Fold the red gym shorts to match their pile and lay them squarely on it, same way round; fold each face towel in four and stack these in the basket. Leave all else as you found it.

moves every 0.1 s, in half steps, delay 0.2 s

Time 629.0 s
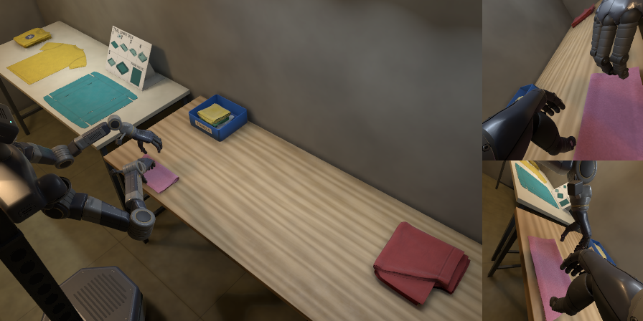C544 R368851596505598517486484598057t515511624i521582625m504583625r488583621l472585609e395800489 L369853639515599505401514508057t515490624i521418625m504417625r487417622l472415610e269828611

R487512518497470492500 L508506482506526501500
R487514518500470491500 L508508482506526501500
R487514518500472491500 L508510482505524502500
R486514518499474493500 L507510484505522502500
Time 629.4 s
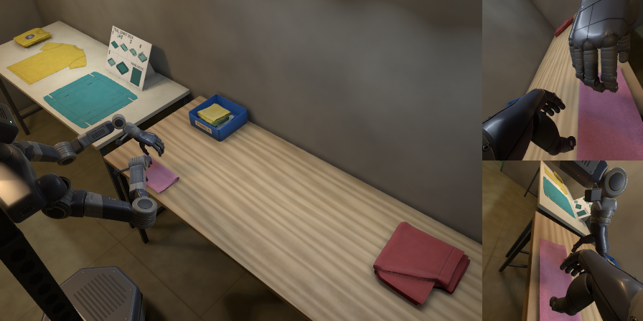C544 R366853601508598516463488592057t515511624i521582625m504583625r488583621l472585609e396797496 L371855635514599507405511528057t515490624i521418625m504417625r487417622l472415610e273826612

R487516518499474493500e496502533 L506512483505520502500
R488516517500474491500 L506514483505520502500
R489514515500478491500 L507512485506520501500
R490514513501480494500 L506512487504518500500
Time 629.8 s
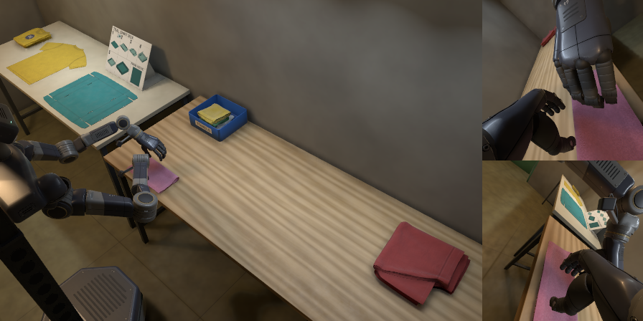C544 R363857605510598517444492582057t515511624i521582625m504583625r488583621l472585609e395798503 L373857631513599509411508544057t515490624i521418625m504417625r487417622l472415610e276824612

R491514511500480496500 L504512486504516502500
R491514511500482496500 L503512488504514502500
R492512512500486496500 L502510490504512502500
R491508509500488496500 L501508492504510502500
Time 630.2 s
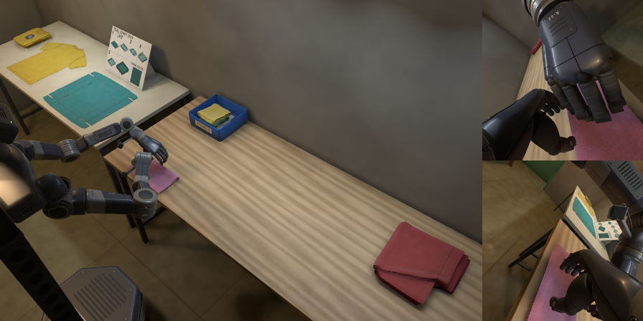C544 R361861608512598518431495572057t515511624i521582625m504583625r488583621l472585609e393800508 L375860629513599511418505556057t515490624i521418625m504417625r487417622l472415610e279822612

R494504504499492497500 L501504494502506501500
hold
hold
hold
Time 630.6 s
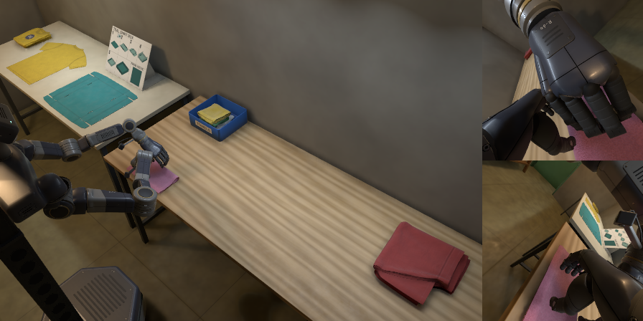C544 R360862610513597519426497567057t515511624i521582625m504583625r488583621l472585609e392801511 L376862628513598512421503562057t515490624i521418625m504417625r487417622l472415610e280822612

R498502499 L496502498
R498506499 L496506498
R498510499 L498510499
R498510499 L498512499
R499512497 L496512498
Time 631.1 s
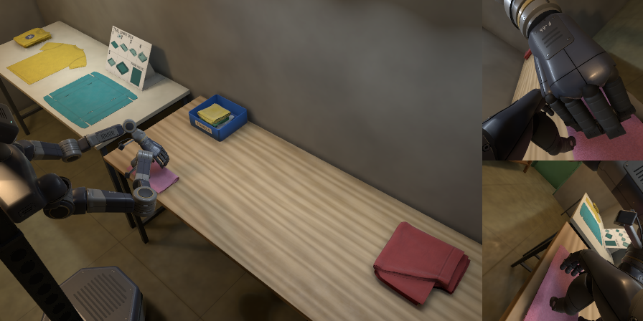C544 R360863610512597519426497567057t515511624i521582625m504583625r488583621l472585609e391802511 L376863627513598512421503561057t515490624i521418625m504417625r487417622l472415610e280822611

R499514497 L496512498
R499514497e498504504 L498514499
R498514499 L499514497e501498503
R498512499 L498512499
